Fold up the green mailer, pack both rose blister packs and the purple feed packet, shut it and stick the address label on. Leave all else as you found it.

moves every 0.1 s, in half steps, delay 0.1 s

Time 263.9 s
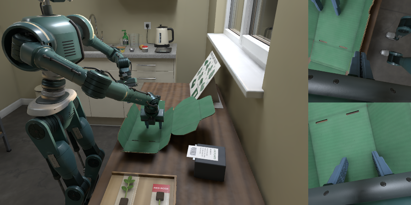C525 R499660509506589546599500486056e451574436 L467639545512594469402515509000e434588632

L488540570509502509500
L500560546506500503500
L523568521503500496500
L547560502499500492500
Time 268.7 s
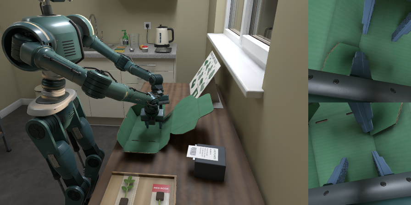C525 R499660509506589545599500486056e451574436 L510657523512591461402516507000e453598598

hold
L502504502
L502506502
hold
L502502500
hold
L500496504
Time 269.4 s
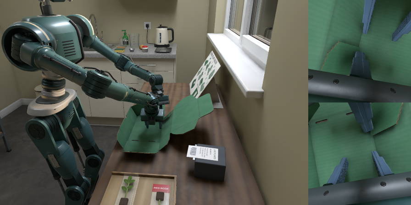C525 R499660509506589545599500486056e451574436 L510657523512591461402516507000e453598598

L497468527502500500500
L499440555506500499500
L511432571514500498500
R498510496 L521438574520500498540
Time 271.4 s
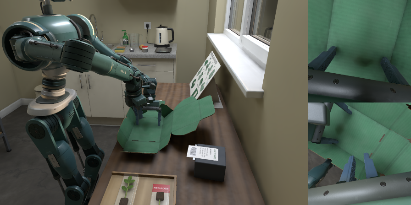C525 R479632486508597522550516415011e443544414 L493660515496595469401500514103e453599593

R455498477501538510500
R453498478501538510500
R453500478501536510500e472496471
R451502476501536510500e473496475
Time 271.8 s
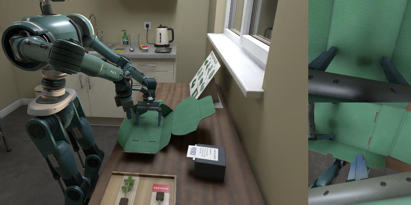C525 R470632482508597521527519405000e439544409 L493660515496595469401500514103e453599593

R450506474503538510500
R448516470503538510500
R445538462505532507500e447536458 Le498504496
R447554460507524505500e436552457
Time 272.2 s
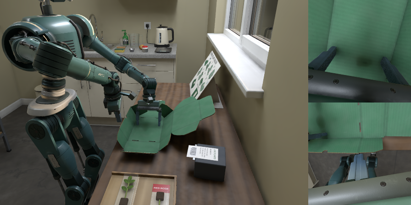C525 R459633476507597521498521402000e431545402 L493660515496595469401500514103e453599593

R467540474
R491514491502504500500
hold
hold
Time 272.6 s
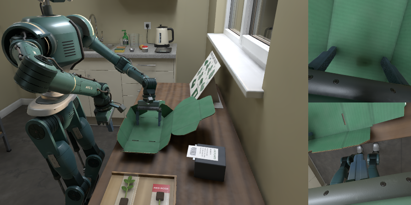C525 R452641471508597523487524404000e422552396 L493660515496595469401500514103e453599593

hold
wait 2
R504502498
hold
hold
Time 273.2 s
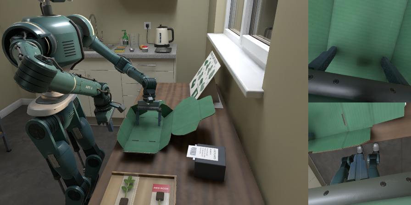C525 R452641471508597523487524404000e422552396 L493660515496595469401500514103e453599593

hold
R498530498497502494500 L498516502
R500560496496504486500 L498520502
R519570494498504484500
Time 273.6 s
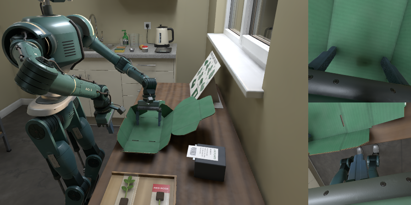C525 R452645470512597522487523404000e422553397 L493660515496595469401500514103e453599593

R545560490501502488500
R563532488504500498500
R573504491506500503500
R585498500507500509500e533496522
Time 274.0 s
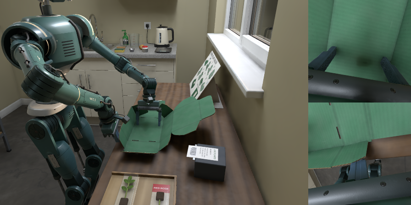C525 R461653469518595524487526404000e424559399 L493660515496595469401500513104e453599593

R577500519510498513500e542502531
R564490549513496510500e549504540
R550494562511496509500e550506544
R531506571511496509500
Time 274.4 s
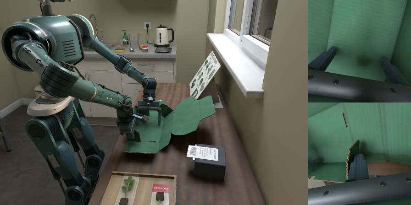C525 R477652477509594533487534407000e436560408 L493660515496595469401500513104e453599593

R509518575509496507500
R485526572505498505500
R467528560
R470522538
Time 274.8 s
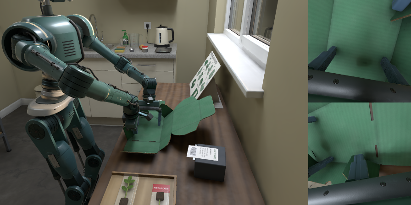C525 R476656491504593536487537408000e441564415 L493660515496595469401500513104e453599593

R487508510
R509476471e489478479
R523444441500500498500e477452457
R513432426495502495500
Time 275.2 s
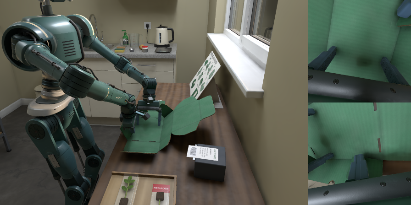C525 R475652488506593536487537408000e440561412 L493660515496595469401500513104e453599593

R498436420491504493500
R512450418485504492500
R538464419476504489500
R570482429472504489500e509472505
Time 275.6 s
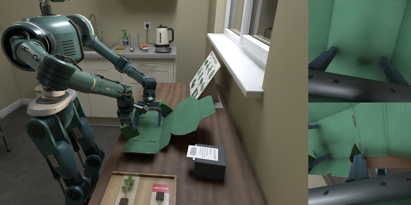C525 R478640470514596525487527405000e432552403 L493660515496595469401500513104e453599593

R592496442475502491500e534482528
R603506453477502493500e543494539
R606514459481502494500e544506543
R605518465485500496500e544516549
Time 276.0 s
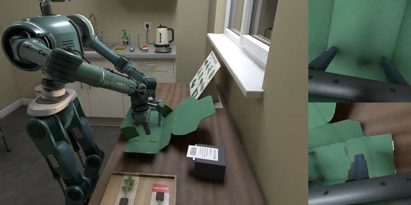C525 R496640460519598510486513402000e437550408 L493660515496595469401500513104e453599593

R605522469488500497500e545522557
R598536476490500497500
R581552484492500497500
R534560500
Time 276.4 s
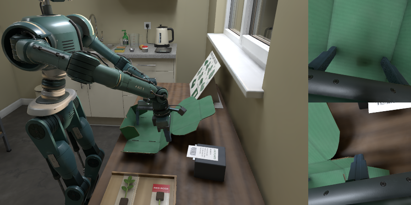C525 R517646454520598502487505401000e447555420 L493660515496595469401500513104e453599593

R492556517500500500500
R462522533508500499500
R447486547516500500500
R435474562520500502500e479472460
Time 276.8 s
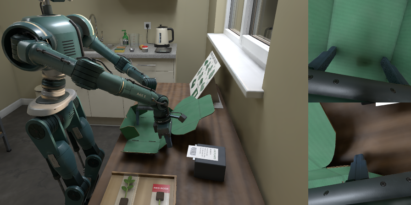C525 R513651458522598505486508401000e447559420 L493660515496595469401500513104e453599593

R429482575520498502500e484478472
R432496571520498502500
R444504571524498501500
R469516576528500501500
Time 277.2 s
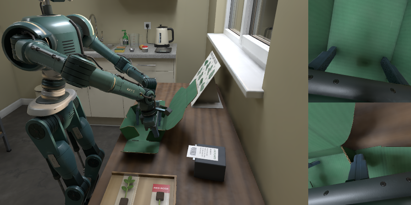C525 R501648471521596518487521403000e444556416 L493660515496595469401500513104e453599593

R496526581528500499500
R521538574520500500500e521540542
R537542556
R532530530
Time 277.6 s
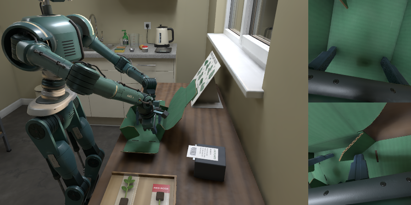C525 R503656488522592534487537408000e447565423 L493660515496595469401500513104e453599593

R518516512
hold
R504504500
hold
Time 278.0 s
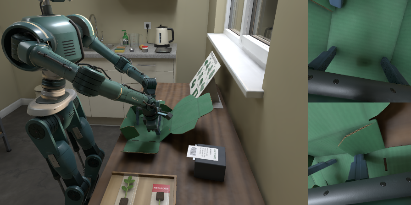C525 R505657490522592534487537408000e448567425 L493660515496595469401500513104e453599593

hold
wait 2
R502502498
R502504498
hold
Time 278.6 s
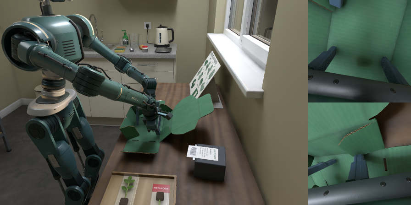C525 R505658490522592534487537408000e448567425 L493660515496595469401500513104e453599593

hold
hold
R491470475498500500500
R484438450494500501500
R493428430488500501500
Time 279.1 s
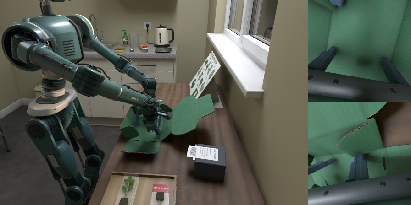C525 R504655488522592533487536408000e447566423 L493660515496595469401500513104e453599593

R505440423482500502500e486444465
R504454415486500500500
R495468410 L498514504502500502505
R477480412508502497500 L499478512506500501500
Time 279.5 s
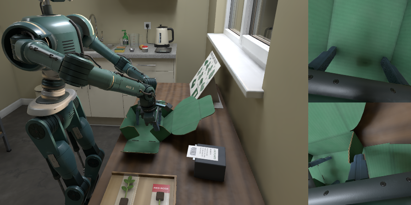C525 R503642471522595524487527405000e442554413 L493660515496595469401500513104e453599593

R464484416519502494500 L503436522512500499500
R454486419525502493500 L507400523514500498500
R450488421527502493500 L505396526514500498500
R452494421527502493500 L507406541518500496500
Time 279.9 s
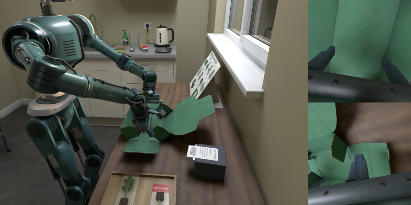C525 R496638453526590534487538409000e424554398 L493648518497597475401500514109e456595596

R455504425527502493500 L510422561523500493500
R465538442520500496500 L512450585527500487500
R479566462510500497500e486528500 L514478595526500485500
R492550485504500498500e502518504 L510494563517500492500
